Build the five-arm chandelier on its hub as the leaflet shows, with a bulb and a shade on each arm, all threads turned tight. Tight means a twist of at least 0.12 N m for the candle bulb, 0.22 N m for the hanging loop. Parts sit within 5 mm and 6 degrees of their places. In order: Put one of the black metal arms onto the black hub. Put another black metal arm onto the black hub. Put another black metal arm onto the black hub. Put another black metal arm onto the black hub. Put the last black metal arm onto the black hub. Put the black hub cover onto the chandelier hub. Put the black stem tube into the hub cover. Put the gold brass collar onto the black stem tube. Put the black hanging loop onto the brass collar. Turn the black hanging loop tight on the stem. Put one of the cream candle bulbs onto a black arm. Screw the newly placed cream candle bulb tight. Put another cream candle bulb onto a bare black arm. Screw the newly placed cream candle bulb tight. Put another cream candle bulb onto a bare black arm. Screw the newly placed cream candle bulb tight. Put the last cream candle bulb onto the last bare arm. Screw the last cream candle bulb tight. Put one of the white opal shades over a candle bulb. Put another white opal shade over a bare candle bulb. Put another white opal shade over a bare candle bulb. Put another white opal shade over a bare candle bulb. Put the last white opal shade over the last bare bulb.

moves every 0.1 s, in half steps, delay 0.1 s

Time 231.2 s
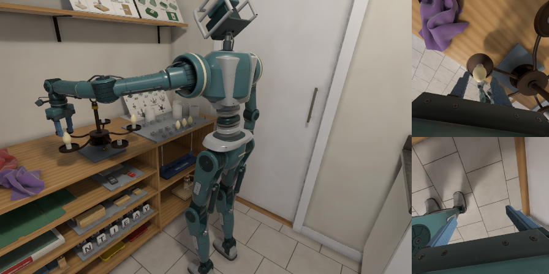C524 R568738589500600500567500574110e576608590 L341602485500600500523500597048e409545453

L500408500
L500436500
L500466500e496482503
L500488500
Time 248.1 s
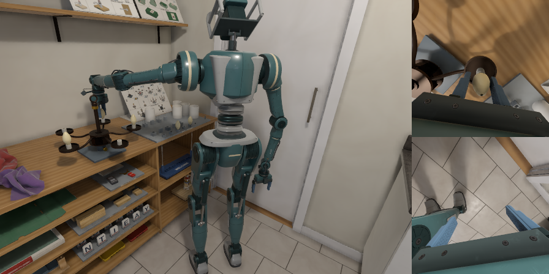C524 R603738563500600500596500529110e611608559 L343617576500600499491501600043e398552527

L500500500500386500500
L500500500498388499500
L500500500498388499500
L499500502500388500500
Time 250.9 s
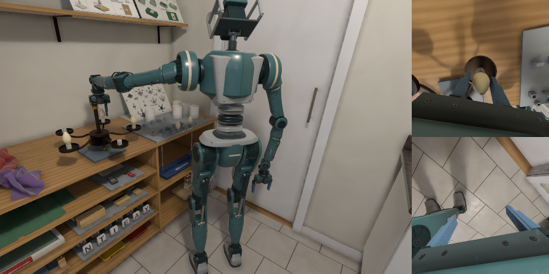C524 R603738563500600500596500529110e611608559 L343617576500600500587500550043e399554527

hold
hold
L502500501
hold
L500500500
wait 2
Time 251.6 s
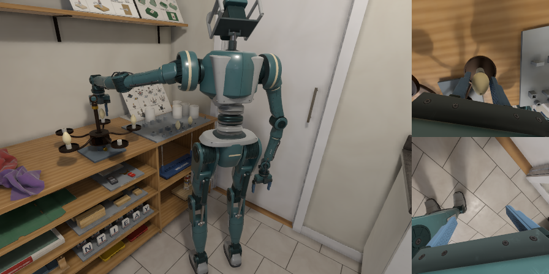C524 R603738563500600500596500529110e611608559 L343617576500600500587500549043e399554527

L500500500500546500483
L500500500500592500500
L500500500502612501500
L500500500502610501500
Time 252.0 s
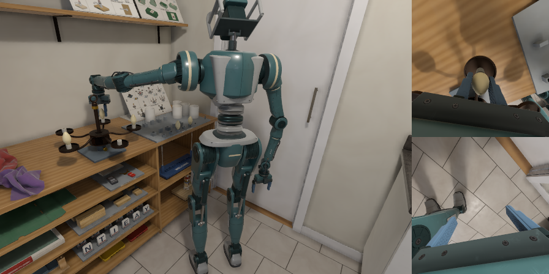C524 R603738563500600500596500529110e611608559 L343617576500600500600500499033e399554527

L500500500502612501500
L499500502502612501492
L499500502502614501500
L499502502502614501500
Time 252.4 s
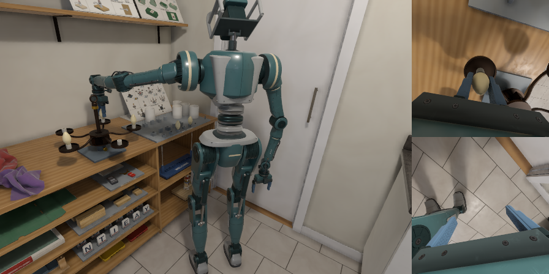C524 R603738563500600500596500529110e611608559 L343617576501600499568499426033e399554528

L499502502504614502500
L497502501504612502500
L497502501504612502500
L497502501504612500500
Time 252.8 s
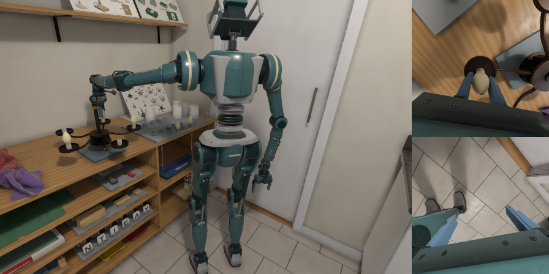C524 R603738563500600500596500529110e611608559 L343617576500600498491498400033e399553528

L500502500504612500500
L500502500504612500500
L498502499502612501500
L498502499502614501500
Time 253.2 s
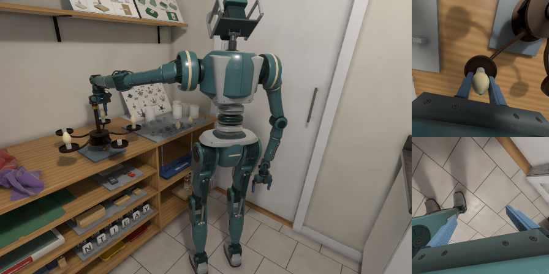C524 R603738563500600500596500529110e611608559 L343617577500600499421499439033e399553528

L498502499502612501500
L499500497502612501500
L499500497502614501500
L501502498502612501500
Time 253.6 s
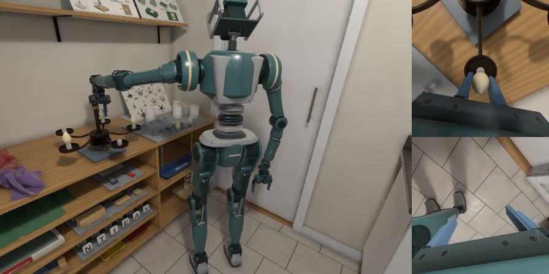C524 R603738563500600500596500529110e611608559 L343617577500600500401500517033e398553527

L500502500500610500500
L498502499500612500500
L498502499502614501500
L500502500502612501500
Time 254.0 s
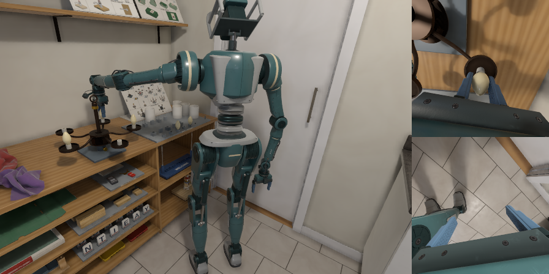C524 R603738563500600500596500529110e611608559 L343617576500600499444501583033e399552528

L498502499504614502500
L497502501504614502500
L497502501504614500500
L499502502503596499510
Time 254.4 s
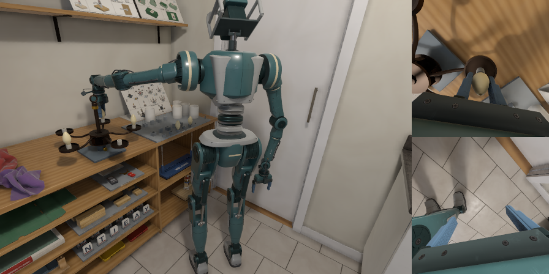C524 R603738563500600500596500529110e611608559 L343617576500600499523501597033e398552528

L499502502502520501500
L499500502502438501500
L500500500500396500500
L500500500500388500500
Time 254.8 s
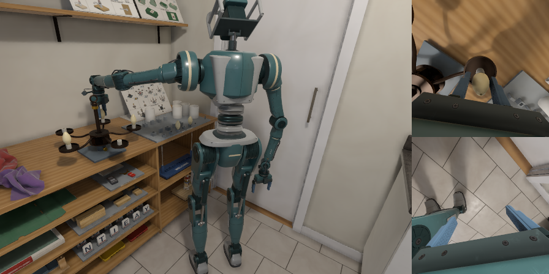C524 R603738563500600500596500529110e611608559 L343618576500600500500500600043e398552528

L500500500500388500500
L500500500500386500500
L500500500498386499500
L500500500498386499500
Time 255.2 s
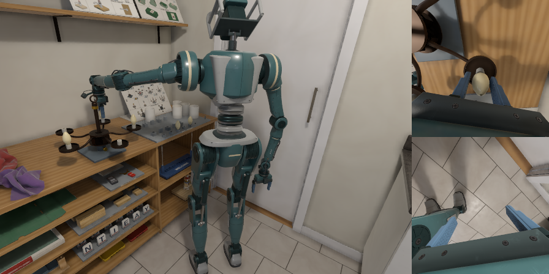C524 R603738563500600500596500529110e611608559 L343618576500600500427500568043e398553527

L502500501500388500500
L500500500500386500500
L500500500500386500500
L500500500498400499486
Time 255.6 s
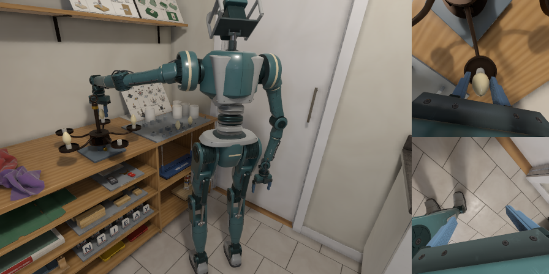C524 R603738563500600500596500529110e611608559 L343618576500600500400500492043e398553527

L500500500500474500500
L499500502502554501500
L500500500502596501500
L500500500500604500500
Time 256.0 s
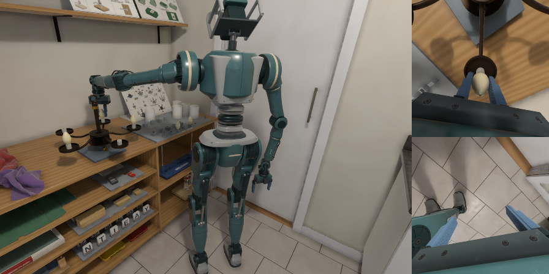C524 R603738563500600500596500529110e611608559 L343618576500600500400500510034e398553527

L500500500500606500495
L500500500502604501500
L500500500502604501500
L498502499502604501500
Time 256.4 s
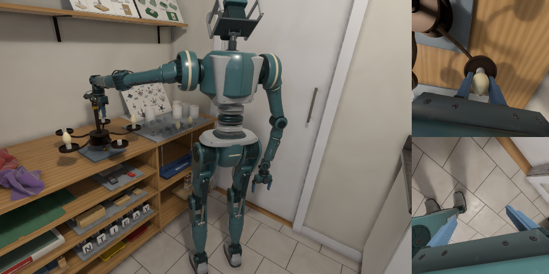C524 R603738563500600500596500529110e611608559 L343618576500600500434500575034e398552527

L499502502502606501500
L497502501502604501500
L498500499504604502500
L498500499504600502500
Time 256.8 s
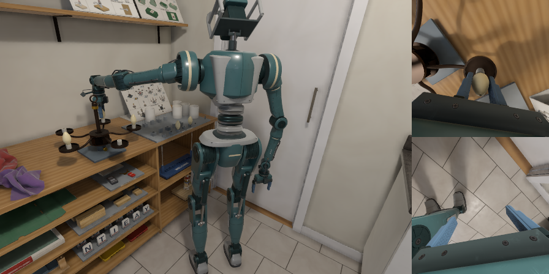C524 R603738563500600500596500529110e611608559 L343618577500600500504500600034e398552528

L498500499502582501500
L499502497500558500500
L500504496497538501500
L501504494497522501500
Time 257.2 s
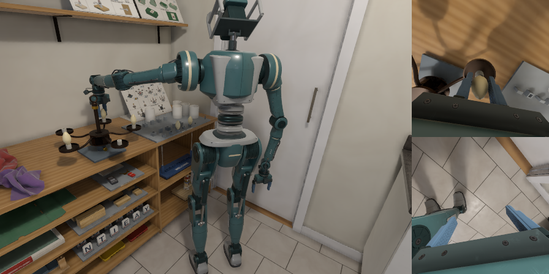C524 R603738563500600500596500529110e611608559 L343617578500600501547499588034e398552528

hold
L499504493498506499500
hold
hold
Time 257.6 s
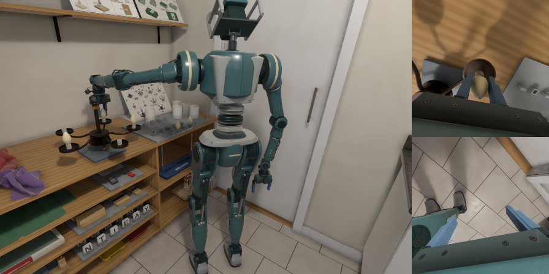C524 R603738563500600500596500529110e611608559 L343617578500600501551499586034e398552528

L500500500500500500500
hold
hold
hold
L501500498500500500514
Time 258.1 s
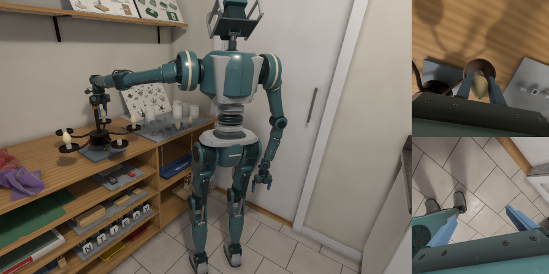C524 R603738563500600500596500529110e611608559 L343617578500600501551499586033e398552528

hold
hold
hold
hold
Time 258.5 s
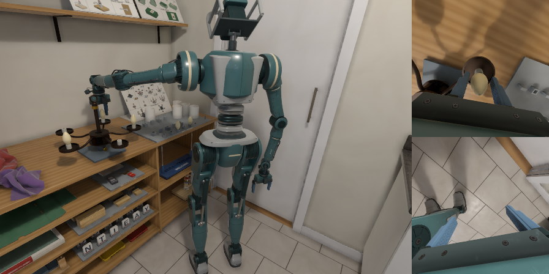C524 R603738563500600500596500529110e611608559 L343617577500600501551499586047e398552527

hold
L499486497498502499500
L497470496
L497442496
L500422500
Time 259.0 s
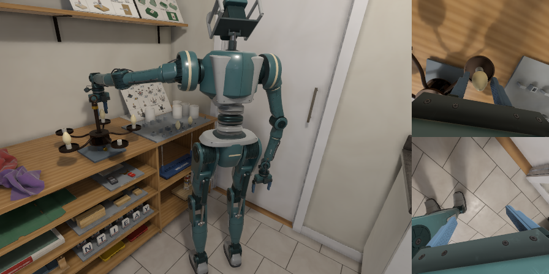C524 R603738563500600500596500529110e611608559 L343611577500600500551500586047e398550527

L505426503499496502500
L516446508500492500500
L544474519498484499500
L575494532498476499500
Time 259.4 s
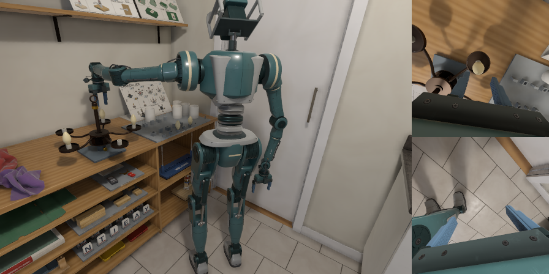C524 R603738563500600500596500529110e611608559 L347599579500600500546500589047e397546523

L600510542498470499500
L612518548500468500500
L616526550500468500500
L620528551499470497500
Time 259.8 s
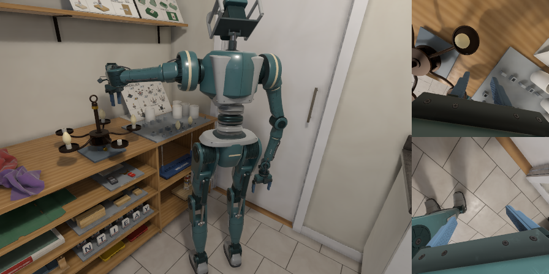C524 R603738563500600500596500529110e611608559 L369602589499600499525501597047e397547519

L619528553499470497500
L615528552501468498500
L617528552500468500500
L618528551498470499500
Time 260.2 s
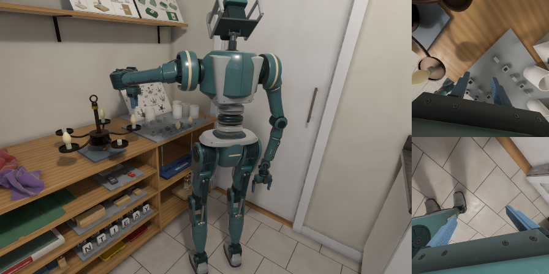C524 R603738563500600500596500529110e611608559 L394608600499600499502501600047e398552526

L616526550498470499500
L614526549500468500500
L616526550500468500500
L615526552500470500500
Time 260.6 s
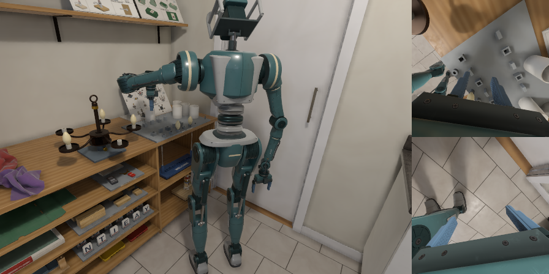C524 R603738563500600500596500529110e611608559 L419614611499600499480501598047e403559539

L617528552500470500500
L615526552500468500500
L616526550500468500500
L616526550500470500500
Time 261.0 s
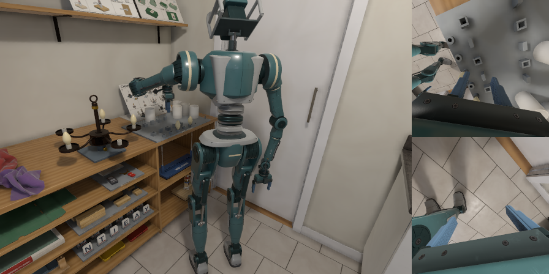C524 R603738563500600500596500529110e611608559 L443620622500600499458501591047e414567555

L616528550500470500500
L614528549500470500500
L605532544502470501500
L592534540502472501500
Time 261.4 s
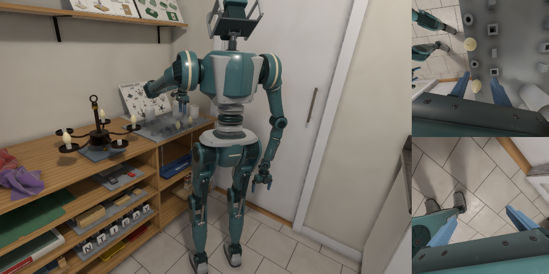C524 R603738563500600500596500529110e611608559 L467626633500600498439501579047e430572569

L561532525500480500500
L529524514501488498500
L511516505503494499500
L505508503
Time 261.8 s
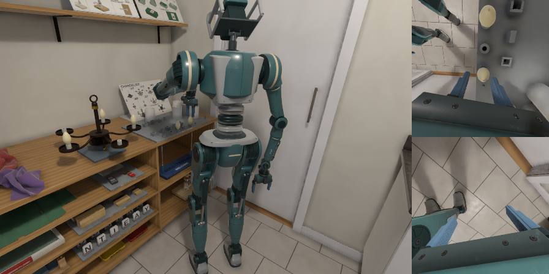C524 R603738563500600500596500529110e611608559 L476632636500600499431501572047e438574573

L502502501500500500500
hold
L500500500
hold
L499500502
L496504509502498501500
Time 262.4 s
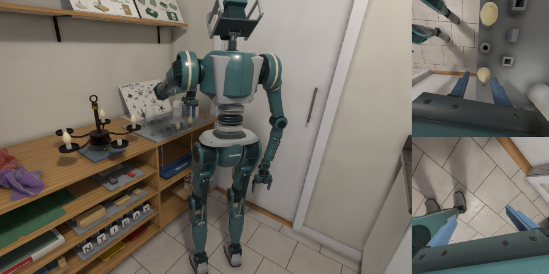C524 R603738563500600500596500529110e611608559 L476632637500600499431501572047e438574573

L492514516
L494536513503498499500
L497556505
L500556500500500500500
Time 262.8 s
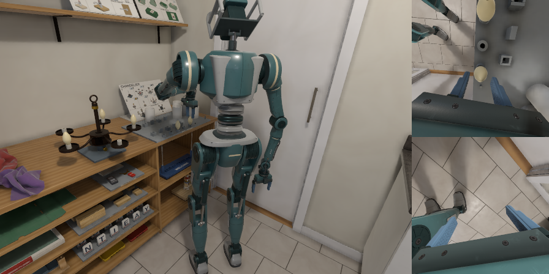C524 R603738563500600500596500529110e611608559 L475637639500600500430500571047e440576573

L500542500
L500522500
hold
hold
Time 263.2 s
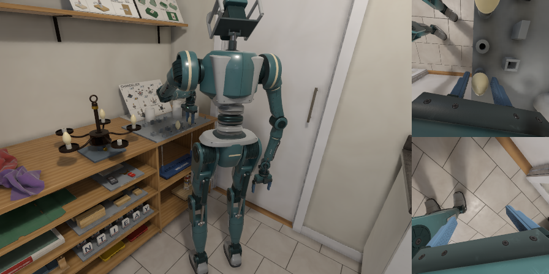C524 R603738563500600500596500529110e611608559 L475645639500600500430500571047e442578573

L500500500500500500478
hold
hold
hold
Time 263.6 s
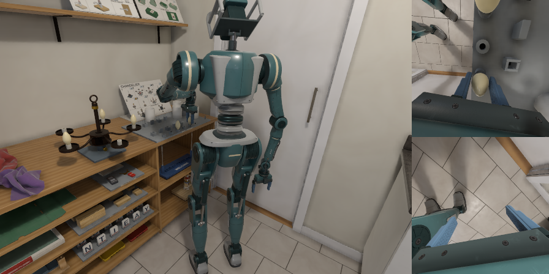C524 R603738563500600500596500529110e611608559 L475645639500600500430500571034e442578573

hold
hold
L500486500500500500490
L500466500
L500434500
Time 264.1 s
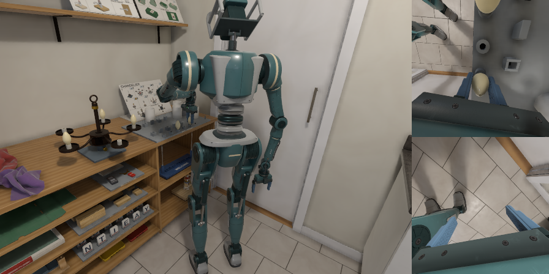C524 R603738563500600500596500529110e611608559 L475643639500600500430500571033e441577573

L498408499
L498388499
L498376499
L500372500
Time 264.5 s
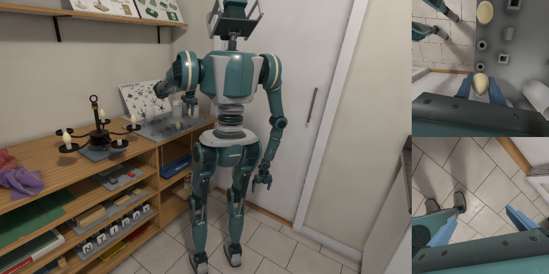C524 R603738563500600500596500529110e611608559 L475623639500600501430500571033e436568575

L500374500
L500382500e489436519
L500396500e485422517
L500424500e486428511
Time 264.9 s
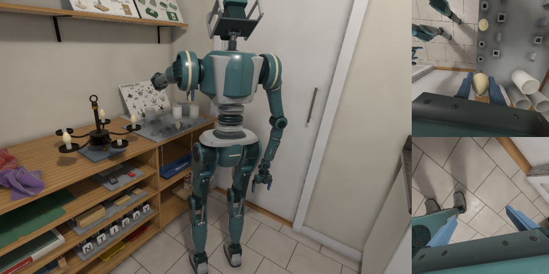C524 R603738563500600500596500529110e611608559 L475597639500600501430500571033e433555579

L500454500e490448506
L500480500e495474502
L500494500
hold
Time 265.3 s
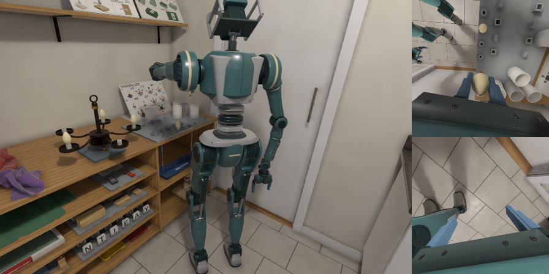C524 R603738563500600500596500529110e611608559 L475588639500600500430500571033e432547580

hold
hold
B499503506
B498508516
B496514529
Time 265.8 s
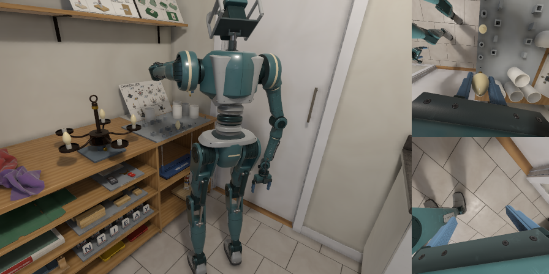C524 R601738563499600500595501531110e609608560 L472588637500600500428500570033e429548577

B494519541
B492524551
B491528559
B490531566
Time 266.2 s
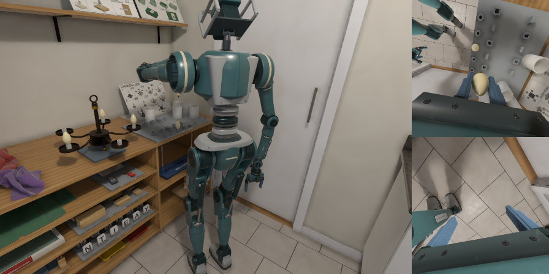C524 R586738567500600500590500544110e594608565 L447588621500600500419500559033e414548556

L498500499 B488533572
B487536577
B487536578
B487536578
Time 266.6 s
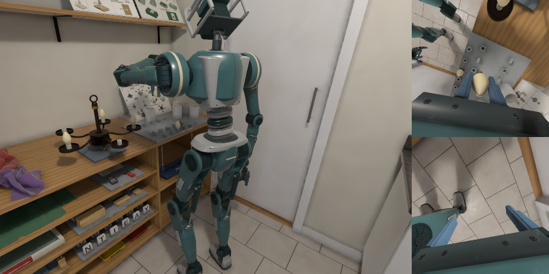C524 R562738568500600500578500563110e570608568 L415588590500600500408500540033e397548519

B488535575
B489533570
B490530565
B491526556
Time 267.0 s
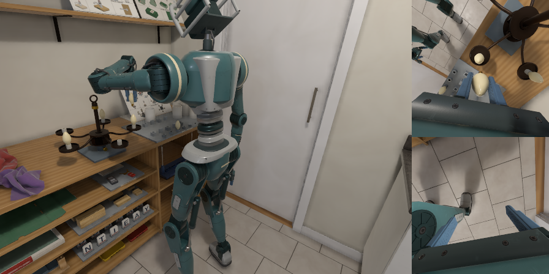C524 R540738564500600500563500578110e548608565 L391588555500600500402500520033e388548482

B493522547
B495517536
B496511525
B498506513
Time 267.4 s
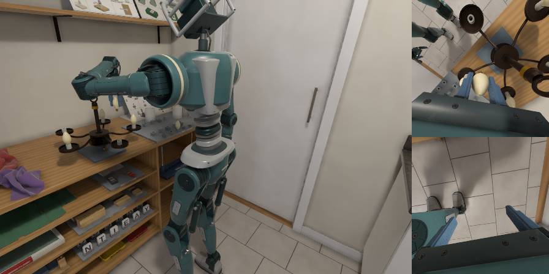C524 R528738560500600500553500584110e536608562 L381588534500600501400500508033e387548461

hold
hold
hold
hold
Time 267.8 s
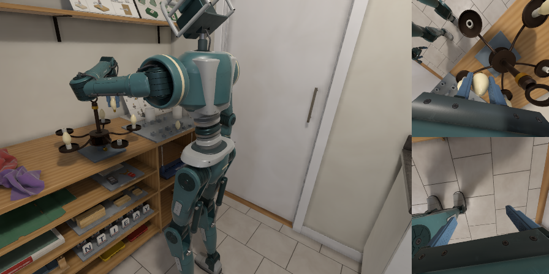C524 R528738560500600500553500585110e536608562 L381588533500600500400500508033e387548460

L501500498500498500500
L503502495500490500500
L505506489500476500500
L508510479500454500500
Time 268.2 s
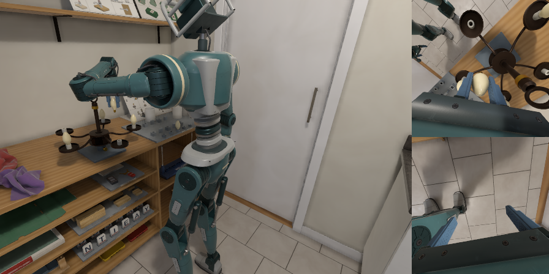C524 R528738560500600500553500585110e535608562 L381589532500600500400500499033e387548459

L513514469498432499500e492498467
L517516461498416499500e491502458
L518518458500408500500e494512457
L519520456498406499500
